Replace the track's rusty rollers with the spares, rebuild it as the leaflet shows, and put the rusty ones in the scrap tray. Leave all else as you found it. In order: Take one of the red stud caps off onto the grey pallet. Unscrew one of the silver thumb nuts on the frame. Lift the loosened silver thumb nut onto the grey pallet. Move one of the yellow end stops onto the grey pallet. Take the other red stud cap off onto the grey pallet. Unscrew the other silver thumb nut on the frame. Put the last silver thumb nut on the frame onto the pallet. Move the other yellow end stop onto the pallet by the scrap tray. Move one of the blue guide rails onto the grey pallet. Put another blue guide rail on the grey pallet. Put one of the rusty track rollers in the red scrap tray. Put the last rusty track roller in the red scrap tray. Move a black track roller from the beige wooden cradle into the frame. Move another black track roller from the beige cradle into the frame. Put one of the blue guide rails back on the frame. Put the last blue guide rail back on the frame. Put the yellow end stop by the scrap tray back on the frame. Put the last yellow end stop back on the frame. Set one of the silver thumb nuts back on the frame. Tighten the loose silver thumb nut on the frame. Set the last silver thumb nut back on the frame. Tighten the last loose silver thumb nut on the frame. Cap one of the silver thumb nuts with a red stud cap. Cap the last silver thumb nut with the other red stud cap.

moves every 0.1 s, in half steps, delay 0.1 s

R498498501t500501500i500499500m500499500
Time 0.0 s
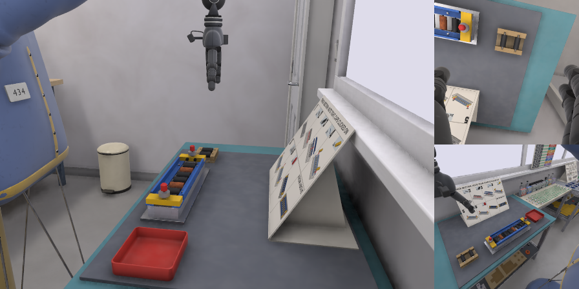C517 R499538548500600500504500600153t500408677i515590678m485590678e477446442

R499498482500504500500t500509500i500491500m500491500e496488484
R503498455500508500500t500512500i500488500m500488500e486464458
R507498425502512499500t500511500i500489500m500489500e478446430
R509498404500520500500t500508499i500490499m500490499e469438414
R509504390501526502500t500506500i500489500m500489500e468444408
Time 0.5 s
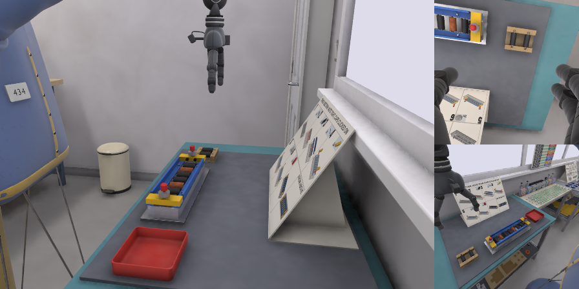C517 R501539536501600500511500599134t500421677i515577679m485577679e474439434

R510510392501526502500t500506500i500489500m500489500e486474403
R511524396500528500500t500506500i500489500m500489500e506508403
R511540403500528500500t500507500i500489500m500489500e516528409
R510558415498528501500t500508500i500489500m500489500e521540422
R506572431498526501500t500508500i500489500m500489500e527550437
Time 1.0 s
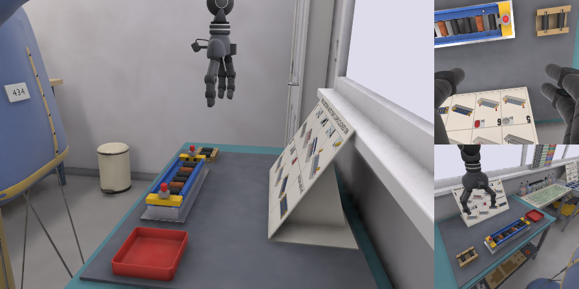C517 R505546508501600501537499593108t500431677i515561678m485561678e472434407

R503582455498522501500t500509500i500488500m500488500e530554459
R500580475500518500500t500509500i500488500m500488500e530554479
R498554492500510500500t500509500i500488500m500488500e521538493
R497522499t500509500i500488500m500488500
Rt500509500i500488500m500488500
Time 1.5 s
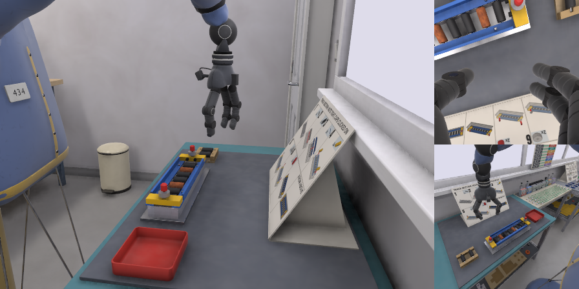C517 R506565498500600500552500586078t500444677i515544678m485544678e478446397

Rt500511500i500488500m500488500
Rt500511500i500487500m500487500
Rt500512500i500487500m500487500
Rt500512500i500494500m500494500
R497496504t500513500i500495500m500495500
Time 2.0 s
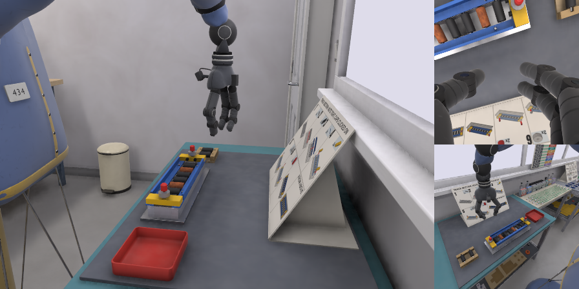C517 R506565498500600500551500586043t500460677i515525678m485525678e479446397

Rt500513500
Rt500504499i500495499m500495499
Rt500513495i500488496m500488496
Rt500504499i500498499m500498499
Rt500512497i500494498m500494498 B498500501
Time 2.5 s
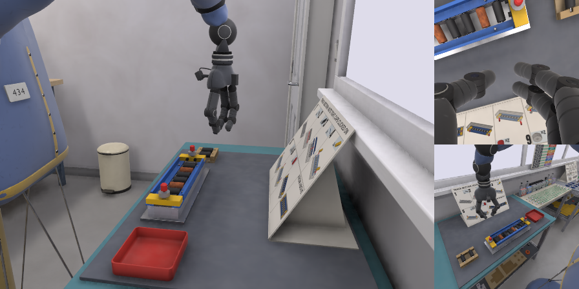C517 R506564498500600500551500586018t500476675i515517676m485517676e479446397

Rt500497502i500505502m500505502 B489500506
Rt500498502i500505502m500505502 B475500515
B461499524
B454499528
B457499526
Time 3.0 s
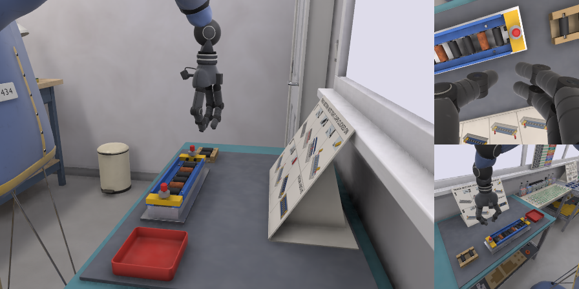C517 R491564507500600500547500588022t500477677i515521678m485521678e471446403

Ri500501500m500501500 B465499520
B480500512
hold
hold
hold
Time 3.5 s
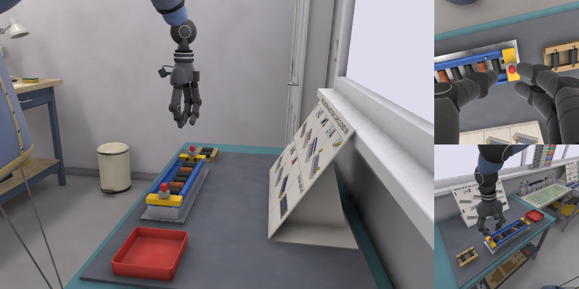C517 R478565515500600500542500591023t500476677i515522678m485522678e461447412

R489492504499500498500
hold
hold
hold
hold
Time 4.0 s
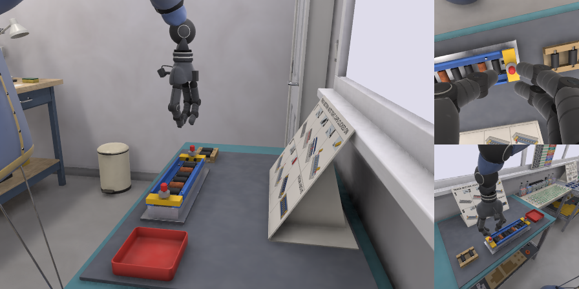C517 R477564515500600500542500591023t500477677i515522678m485522678e461446412

hold
R501500502
R518508499
R535522497500502500500
R533542498500504500500
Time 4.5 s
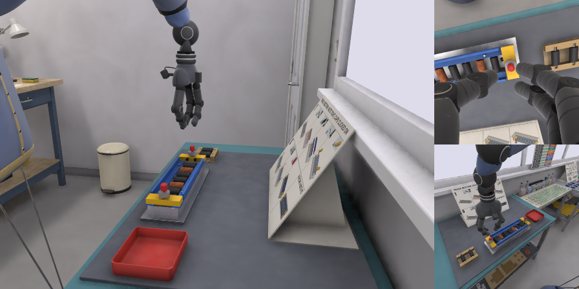C517 R481566515500600500542500591023t500477677i515522678m485522678e461447412

R521556500499504498500
R508550502499504498500e516530512
R501532502
R498512501
hold
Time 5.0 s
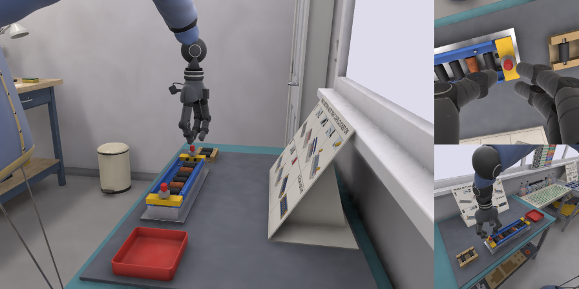C517 R485578515500600499545500589023t500477677i515522678m485522678e465454414

hold
hold
R497512504
R496526502
R498530501
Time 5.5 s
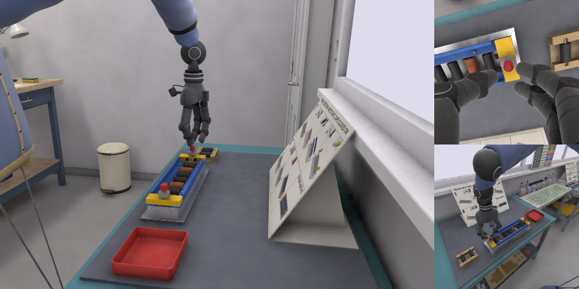C517 R485580515500600500545500589023t500477677i515522678m485522678e466455414

R498524501
R498516501
R496510502
R496504502
hold
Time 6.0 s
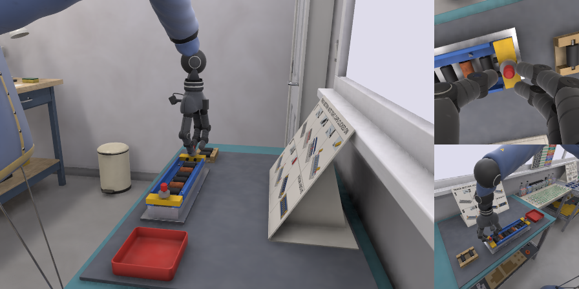C517 R485586514500600500545500589023t500477677i515522678m485522678e468460415

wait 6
Rt500505500i500495500m500495500
hold
Rt500505500i500494500m500494500
Rt500505500i500499500m500494500
Rt500505500m500494500
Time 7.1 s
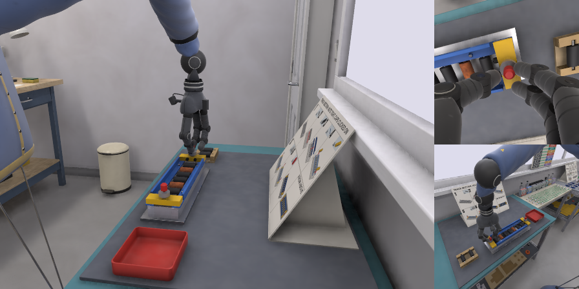C517 R485586514500600500545500589015t500481677i515519679m485517678e468460415

Rt500505500m500494500
Rt500505500m500494500
Rt500502500m500494500
Rt500506497i500492498m500495498
Rt500513493i500487495m500492495
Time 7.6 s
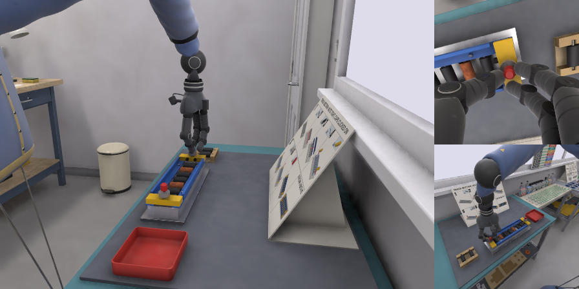C517 R485586514500600500545500589005t500487677i515519679m485509679e468460415

Rt500518490i500483493m500489493
R498494501t500517491
Rt500517492i500483493
R497490504m500495498
R497488504
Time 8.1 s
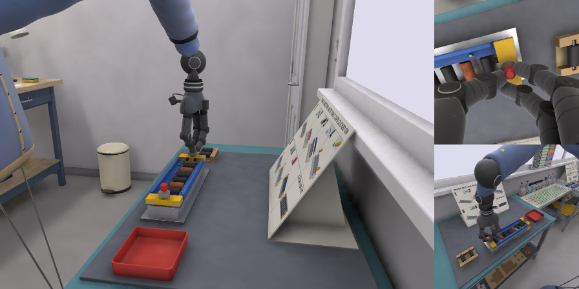C517 R485586514500600500545500589000t500489675i515518678m485501674e468460414

R498490501t500515493i500482493
R498496501
hold
hold
R502482504e495488503
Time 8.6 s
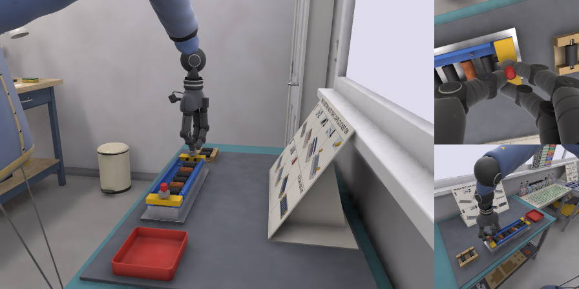C517 R485584514501600500545500589000t500490675i515518678m485501674e468459414

R511468508500502500500
R540470519500506500500
R571480530500508500500
R591492537500510500500e506514553
R597498540499512498500e506516565
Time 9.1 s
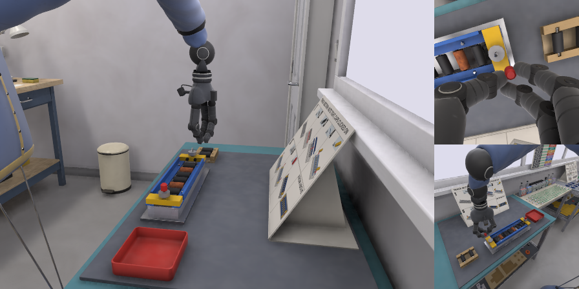C517 R494579518500600500548500588000t500490675i515518678m485501674e467457418

R596500543499514498500e508526569
R595502541501514497500e507530571
R595510541501514497500e506538579
R595520540500516496500e507548583
R589538538500516496500e508562585
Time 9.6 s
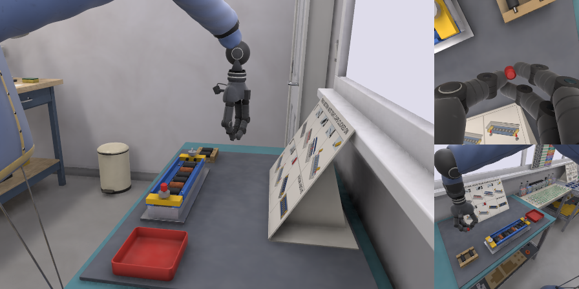C517 R521580529499600500559501581000t500490675i515518678m485501674e468463438

R580554534501514497500e508572585
R562570526501512497500
R540576519500510496500
R518566508500506496500
R505550504
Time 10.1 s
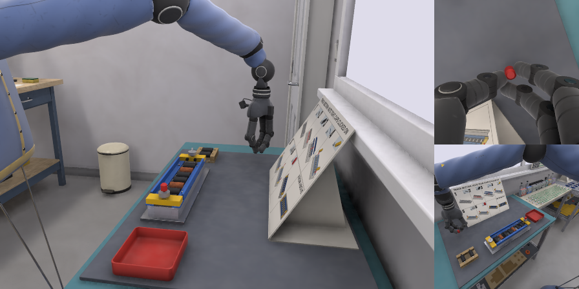C517 R541596537499600499569501573000t500490675i515518678m485501674e469481457

R498532501501502497500
R496518500
R497506499
hold
hold
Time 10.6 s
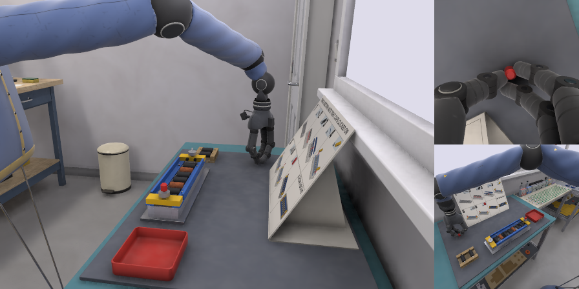C517 R541604538501600500570500571000t500490675i515518678m485501674e470487457

Rt500507497i500490497m500497499
Rt500501500i500499500m500499500
Rt500499500i500502500m500502500
Rt500498500i500503500m500503500
Rt500497499i500504500m500505500
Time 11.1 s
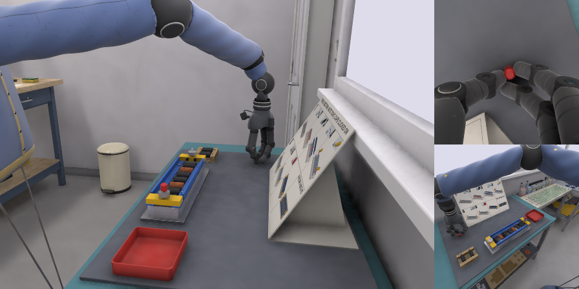C517 R541604538501600500570500572000t500488676i515519678m485502675e470487457

Rt500491499i500509500m500513501
Rt500485500i500514500m500518503
Rt500487501i500515500m500517503
R496492502t500493501i500512500m500512502
R498470501i500508501
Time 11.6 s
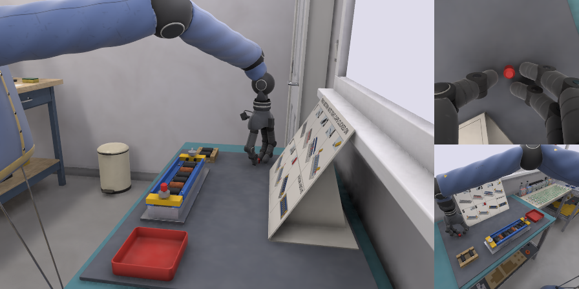C517 R541604538501600500570500571027t500474676i515529677m485519677e470487457

R493444499i500498501m500503501e492470507
R476420493500506500500i500492500e492448489
R456410486500510500500i500490500
R434426475500512500500
R414448467499514503500
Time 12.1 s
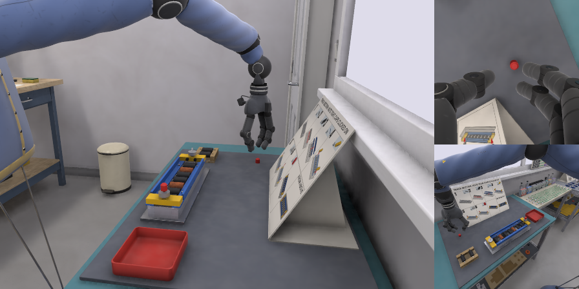C517 R537589536501600500573499569033t500472676i515529678m485525678e469475451

R404470466499514503500e503470426
R398484464499516503500e502478428
R394492464499516503500e505490429
R394498464499516503500e505500434
R394500464499516503500e503502439
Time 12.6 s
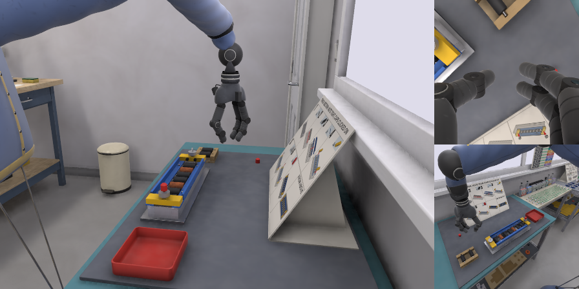C517 R511581526502600500582499558031t500472676i515526678m485525678e470466429

R397500465499512503500e503504446
R411498471499510503500e502504458
R425500475497508504500e501504468
R447500483497506504500e498500480
R468500492e495488491
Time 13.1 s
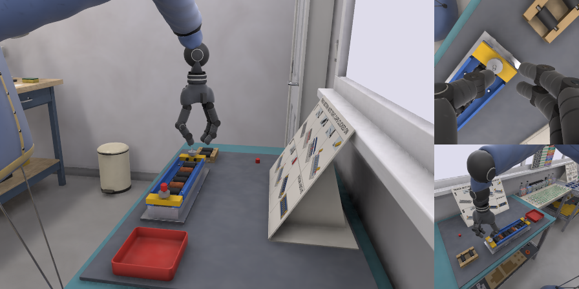C517 R486581517502600500587498548031t500472676i515526678m485525678e470464414

R485500497e496488500
Re500498500
R498500501501500502500
hold
R496502502500504500500
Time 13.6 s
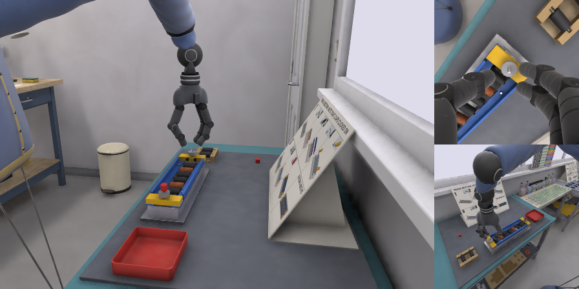C517 R483581515501600499588500547031t500472676i515526678m485525678e469462413

R497516504500518500500
R497530504500524500500
R499532503500516500500
R498526501e506516503
R496516502
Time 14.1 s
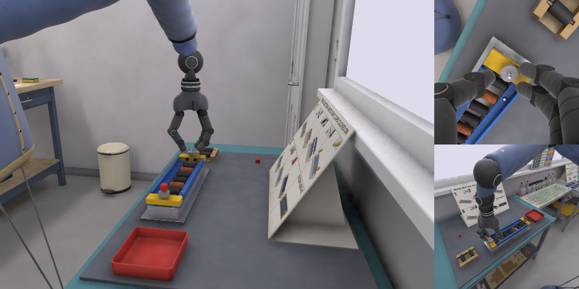C517 R483587516500600500594500535031t500472676i515526678m485525678e471468413

R496506502
hold
hold
R499500503t500501500i500498500m500498500
R499500503500498500500t500504500i500495500m500495500
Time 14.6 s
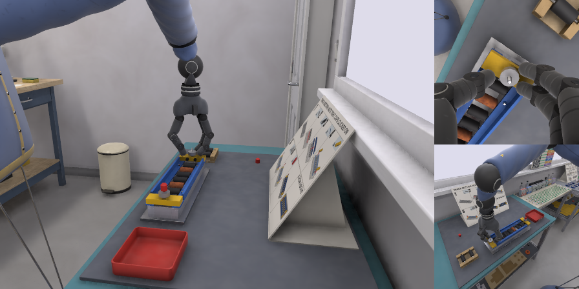C517 R483589516500600500594500535031t500472676i515526678m485525678e471468414

R498500501500496500500i500495500m500495500
R498498501499488498500t500504500i500495500m500495500
R498498501499456498500t500504500i500495500m500495500
R498498501500422500500t500504500i500495500m500495500e492480507
R498496501500408500500t500504501i500499500m500501500
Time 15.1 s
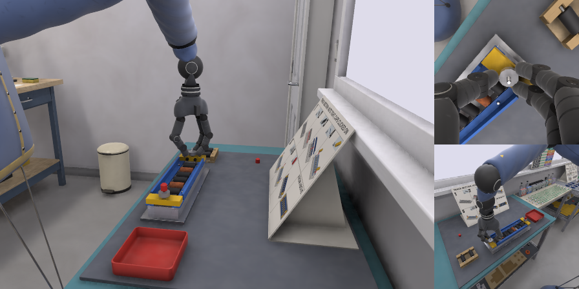C517 R483590515501600500582500557020t500478676i515521679m485519678e471467414

R498498501500406500500t500502499i500497499m500497499e490474510
R498498501500404500500t500506497i500493497m500493497
R498498501500404500500t500510495i500490496m500489496e488472511
R498498501500406500500i500490496
R498496501500404500500e487470514
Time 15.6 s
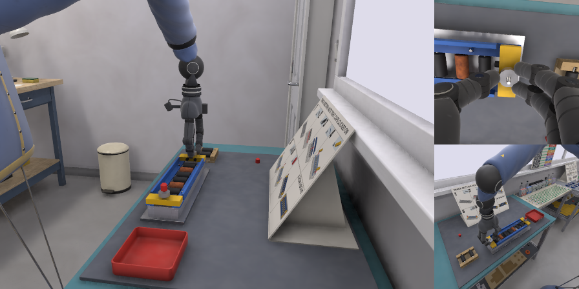C517 R484590515501600500506500600017t500480676i515519678m485518678e467459417

R498496501500404500500i500491497
R498496501500402500500t500510497e485470519
R498496501500402500500
R498496501499400498500e484470525
R497496504499400498500
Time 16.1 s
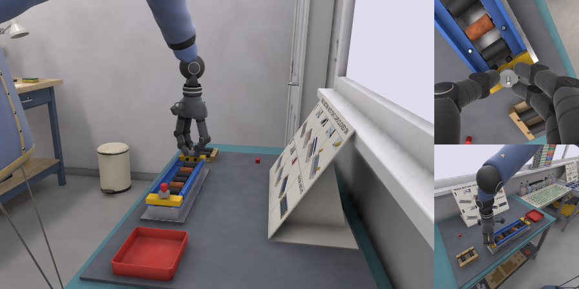C517 R484590516501600500424500565016t500479676i515518678m485518678e463450421

R497496504500400500500e480468527
R498496501500400500500
R496496502500400500500e480470529
R496496502498400501500
R496498502500400500500e477472533
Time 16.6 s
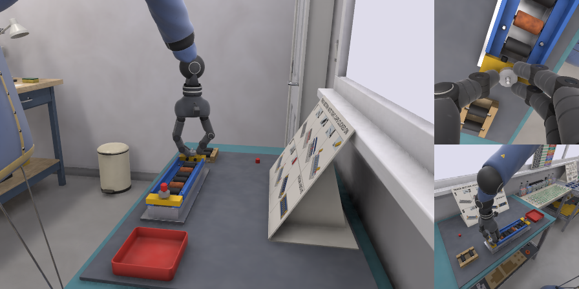C517 R484589516500600500403500475016t500479676i515518678m485517678e457440428

R496498502500400500500
R496496502500400500500
R496498502500398500500e476472536
R496498502500400500500
R495498503500400500500
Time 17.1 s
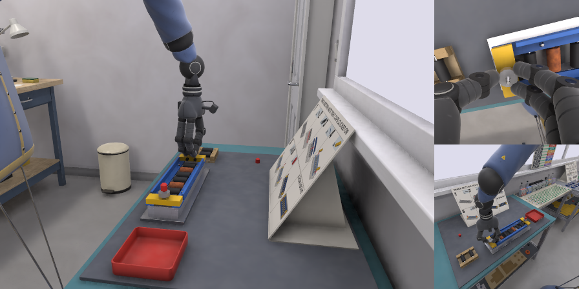C517 R484589517500600500466500406016t500479676i515518678m485517678e450431437

R494498501500402500500e472476536
R494498501500398500500
R494498501500396500500e470478541
R496498500500396500500
R496498500500396500500e469482544
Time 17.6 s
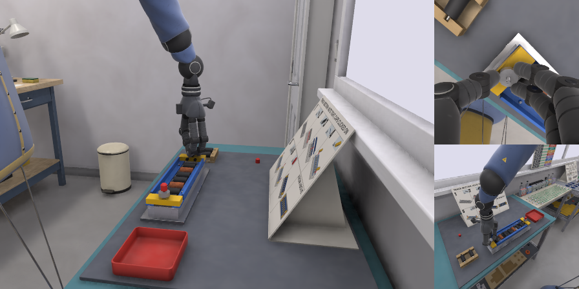C517 R483589517501600500558499418016t500480676i515519678m485517677e441424448

R495498498500396500500
R495498498500404500500
R495498498501408502500e490498519
R496498500500438500500
R496498500500478500500e506506499
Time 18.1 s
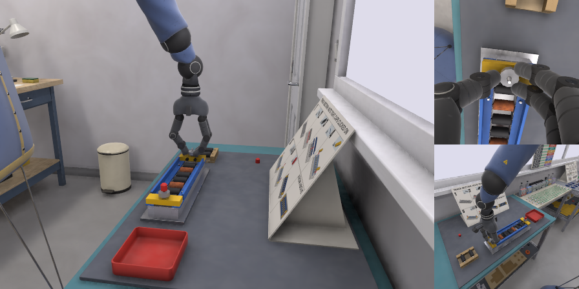C517 R483589516501600500600499495016t500480676i515519678m485518678e433419457

hold
hold
R496498502500504500500t500506497i500494498m500495498e513508491
R496496502500508500500t500501500i500499500m500499500e522514477
R497492504500524500500t500499500i500501500m500501500e538522452
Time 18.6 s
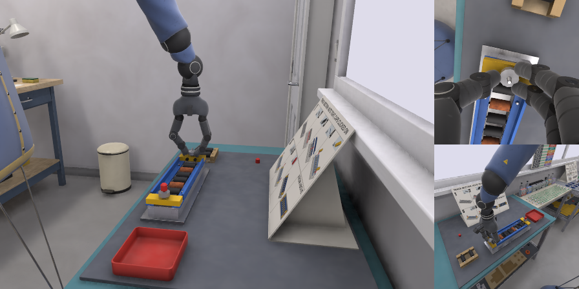C517 R483589516501600500600499499016t500480676i515520678m485518678e433419456

R497490504500544500500t500497500i500503500m500502500e551532435
R499492503500572500500t500496500i500504500m500502500e552536440
R499496503500594500500t500496500m500503499e543536454
R500498504500604500500
R501498506500606500500
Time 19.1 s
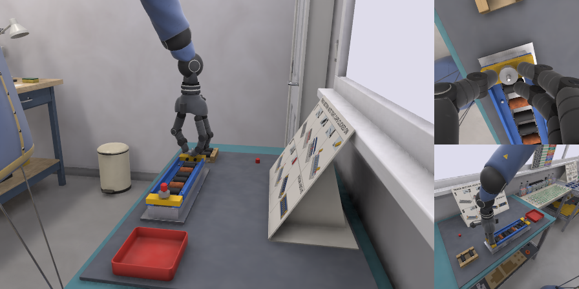C517 R483588516500600500581500441025t500476676i515524678m485522678e444426442

R500498504500604500500t500499500m500502500e532534471
R499498503500600500500
R499498503498596501500t500499500
R501498502498598501500
R501498502499600498500e526536477
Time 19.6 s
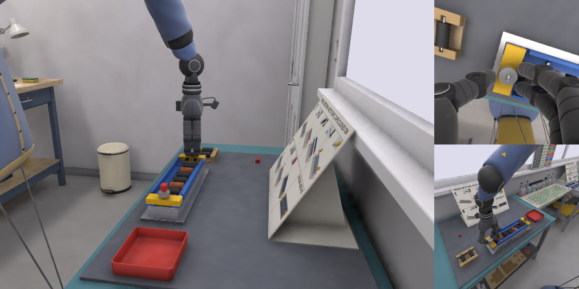C517 R483588517500600500498500400027t500475676i515524679m485524678e453434432

R501498502499600498500
R498498501500598500500
R500498500500600500500e522536479
R502498499500600500500
R498498501498598501500
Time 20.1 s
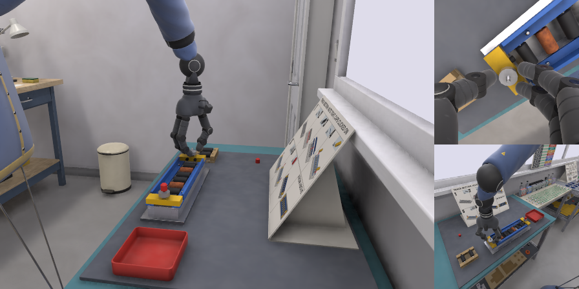C517 R484588516501600501417501445028t500474676i515524679m485524678e459444425

R499498498498598501500e521536484
R499498498500600500500
R498498501500598500500
R496500500498598501500e517536486
R497498499498596501500
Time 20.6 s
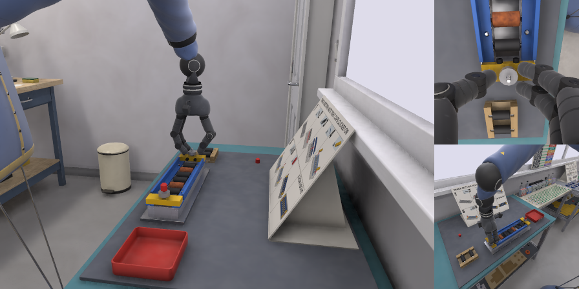C517 R484588516500600501406500535028t500474676i515524679m485524678e465454418

R496498500500596500500
R496498500500592500500e512530489
R496498500500588500500e504510500
R496496502500586500500
R496498502500586500500e509522495
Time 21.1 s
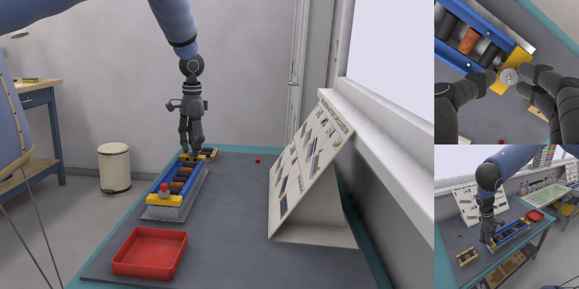C517 R484588515501600500468500595028t500474676i515524679m485524678e468460415

R496500500498592501500
R495498503498592501500
R495498503500594500500e512534493
R496498502500592500500
R495502503500578500500e501502502
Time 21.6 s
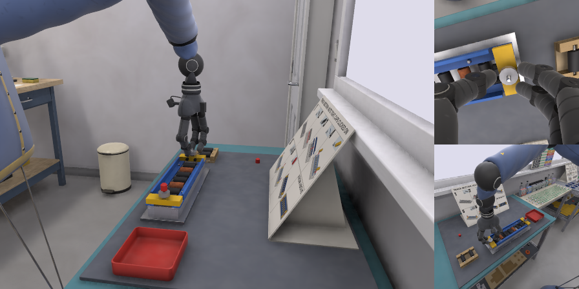C517 R483588515501600500553500585028t500474676i515524679m485524678e471467413

R497506504500558500500e494484510
R497502504500532500500
R496500502500512500500
hold
R498498501
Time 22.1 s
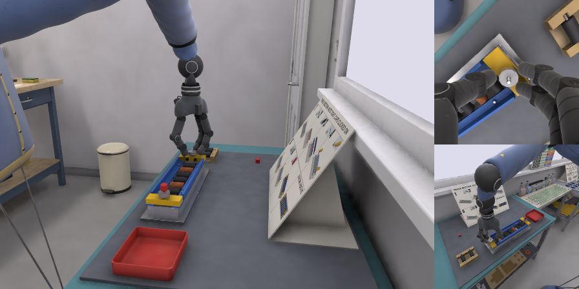C517 R483589516501600500580500559028t500474676i515524679m485524678e471467414

Rt500503500i500496499m500498500
R496498502500496500500t500504500i500494499m500496500
R496498502500488500500t500504500
R498498501499458498500t500504500i500495500m500496500
R500498500499426498500t500504500i500501500m500501500e492476511
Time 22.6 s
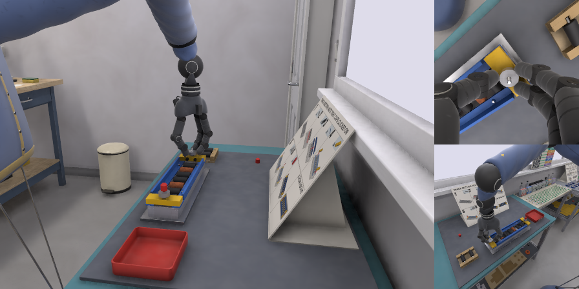C517 R483589515501600500575500566020t500478676i515520678m485521678e471467414

R500498500500408500500t500499500i500499500m500501500
R500498500500404500500t500503499i500496499m500497499e488472511
R500498500500402500500t500507497i500492498m500493498
R501496502500404500500t500511496i500490497m500490497e487470514
R501496502500402500500
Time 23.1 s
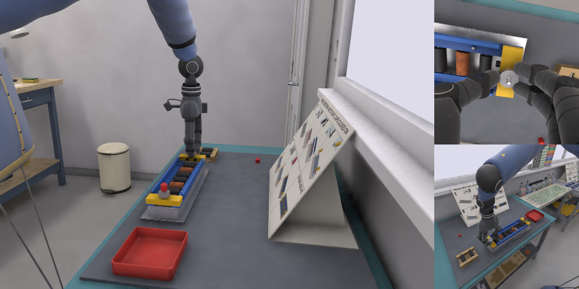C517 R483589515501600500497500600016t500480676i515518678m485520677e467459417

R501496502500402500500t500510496
R499496503500402500500e485470522
R499496503499400498500
R498496505499402498500e483468523
R498496505500402500500
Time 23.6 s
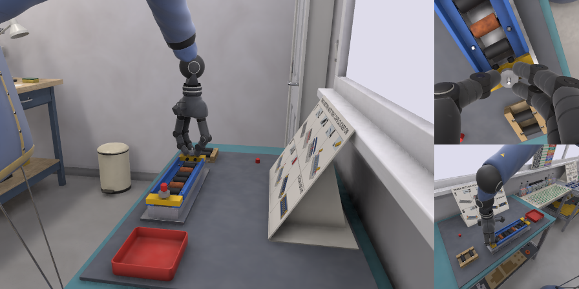C517 R484589515501600500417501556015t500481676i515517678m485519677e463450422

R497498504500402500500e483470523
R497496504500402500500
R496496505500402500500e479470528
R496498505500400500500
R496498505500400500500e478470530
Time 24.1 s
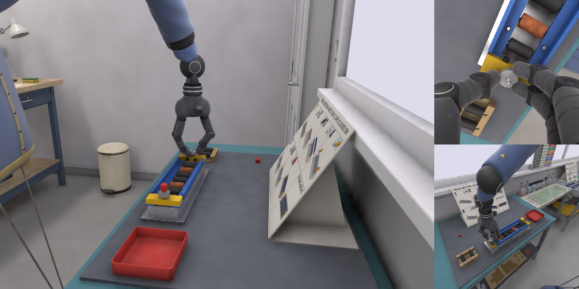C517 R484589516501600500406500467015t500480676i515517678m485518677e457440428

R495496503500400500500
R493498504500398500500e476472531
R493498504500398500500e474472535
R492498502501396502500e474472535
R492498502501398502500
